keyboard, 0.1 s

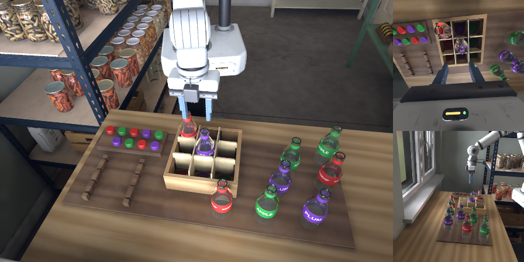R -24 449 482, 0 100 1, 98 0 -18, 50. Camera 702, -4 73 69, 100 5 0

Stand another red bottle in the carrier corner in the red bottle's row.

> d7 f5 s20
